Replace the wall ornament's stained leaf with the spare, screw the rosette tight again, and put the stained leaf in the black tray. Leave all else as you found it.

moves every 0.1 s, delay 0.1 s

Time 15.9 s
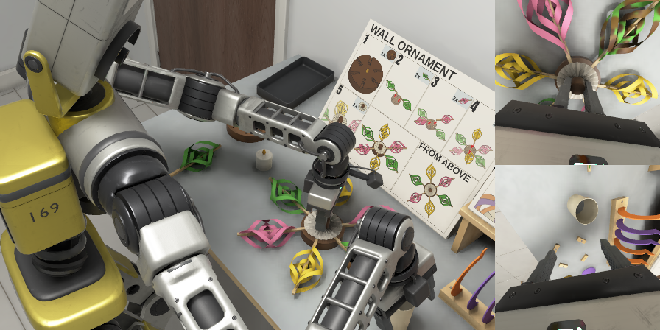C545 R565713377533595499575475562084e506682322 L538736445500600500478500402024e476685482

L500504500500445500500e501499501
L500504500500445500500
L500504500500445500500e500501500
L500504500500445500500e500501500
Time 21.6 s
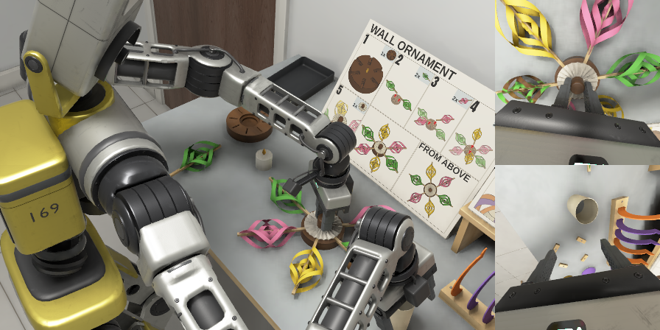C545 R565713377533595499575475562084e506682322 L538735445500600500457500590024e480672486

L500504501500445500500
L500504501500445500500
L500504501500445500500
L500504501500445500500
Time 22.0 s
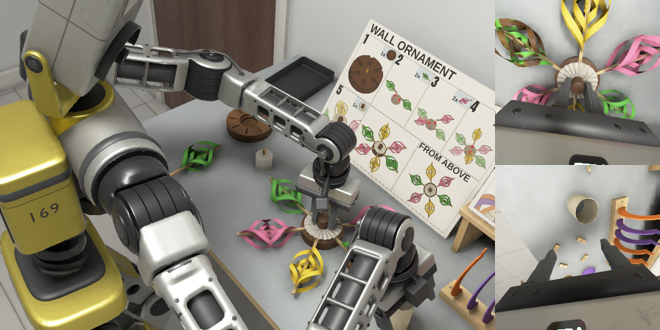C545 R565713377533595499575475562084e506682322 L538735445500600500405500530024e480674486

L500504501500445500500
L500504501500446500500
L500504501500446500500
L499504501500445500500e497510500
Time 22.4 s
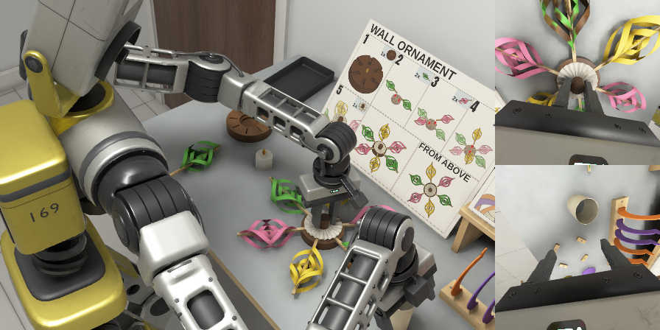C545 R565713377533595499575475562084e506682322 L539735445500600500413500451024e479675486

L499504501500445500500
L499504501500445500500
L499504501500445501500
L499504500500445501500
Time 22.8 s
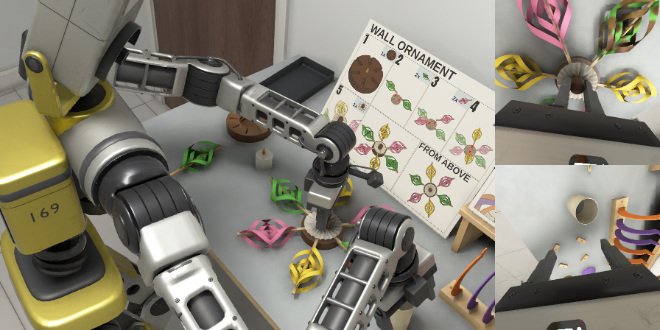C545 R565713377533595499575475562084e506682322 L539735445501600500476500403024e479678486

L499504500500445501500
L499504500500445500500
L499504500500445500500
L499504500500446501500
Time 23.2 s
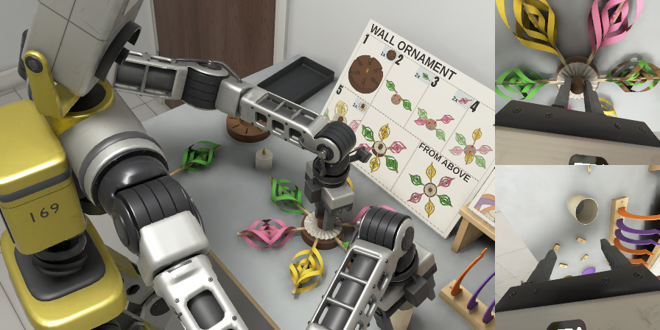C545 R565713377533595499575475562084e506682322 L539735445501600500555500417024e478680485

L499504500499446501500e497510495
L499504500499445500500
L499504500500445500500
L500504500500448500500
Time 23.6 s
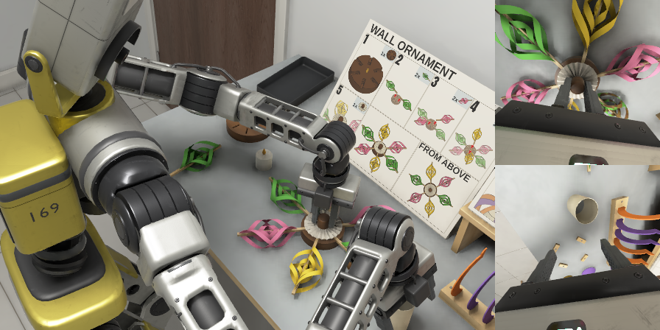C545 R565713377533595499575475562084e506682322 L538735445501600500599499483024e477683483

L500504500500460500500
L500504500500475500500
L500502500500487500500
L500501500500495500511
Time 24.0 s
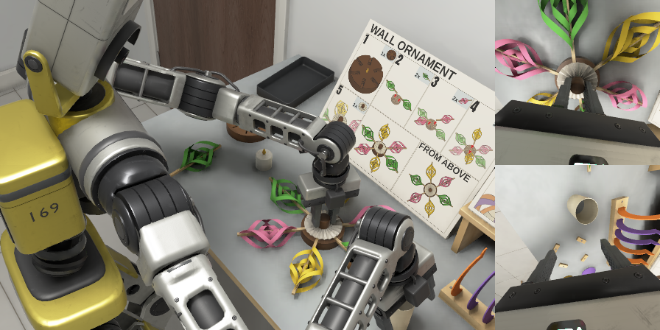C545 R565713377533595499575475562084e506682322 L538735445501600500594499533024e477684483

L500500500
L500500500500504500500
L500500500500523500500
L500500500500542500500
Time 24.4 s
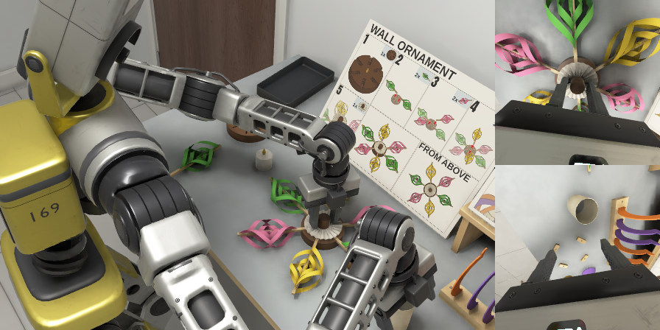C545 R565713377532595499575475562084e506682322 L538735445500600500596500528035e477683483

L500500500500551500500
L500499500500553500500
L500500500500553500500
L500500500500553500500
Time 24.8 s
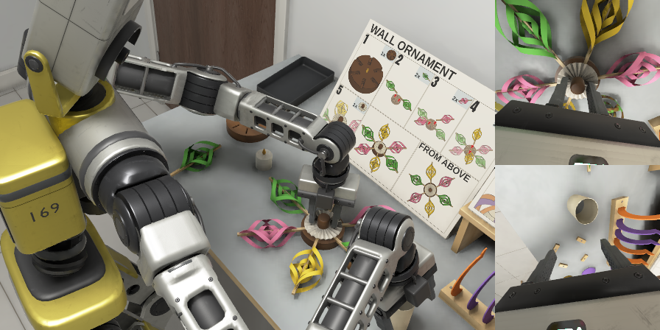C545 R565713377533595499575475562084e506682322 L538735445500600500589500454035e478680485

L500500500500553500500e501498501
L500500500500553500500
L500500500500553500500
L500500500500553500500
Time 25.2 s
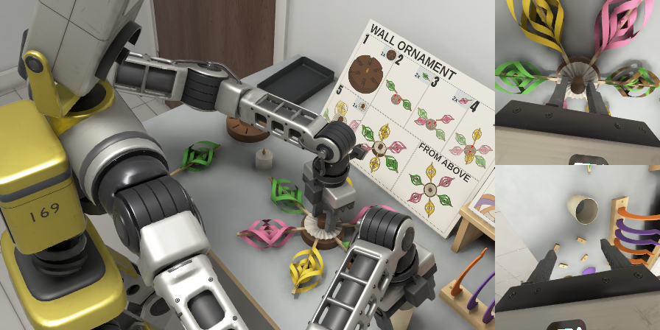C545 R565713377532595499575475562084e506682322 L538735445500600500529500404035e478679485

L500500500500553500500
L500500500500553500500
L500500500500553500500
L500500500500553500500
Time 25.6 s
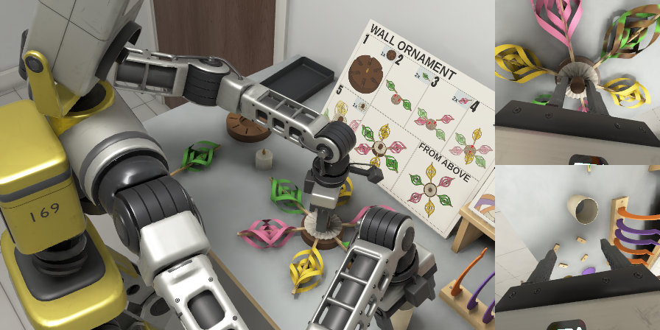C545 R565713377533595499575475562084e506682322 L538735445500600500451500413035e479676486

L500500500500553500500
L500500500500553500500
L500500500500553500500
L500500500500553501500
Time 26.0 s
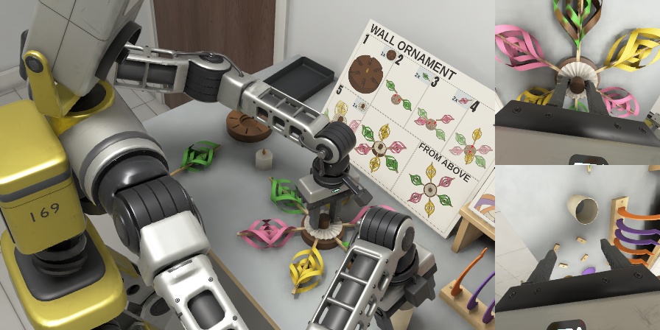C545 R565713377533595499575475562084e506682322 L538735445500600500403500475035e480674487

L500500500500553501500e500500498
L500500500500553500500
L500500500500553500500
L500500500500553500500
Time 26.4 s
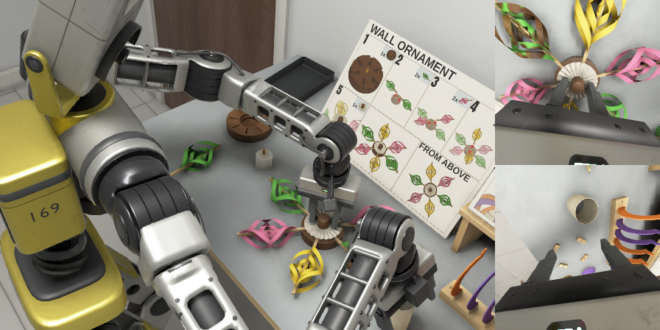C545 R565713377533595499575475562084e506682322 L538735445500600500415500552035e480673486

L500500500500553500500
L500500500500553500500
L500500500500553500500
L500500500500549501500
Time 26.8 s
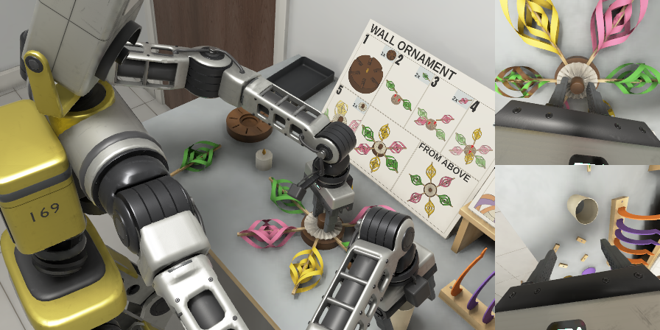C545 R565713377532595499575475562084e506682322 L538735445500600500478500598035e480671487

L500500500500530501500
L500500500500511500500
L500500500
hold
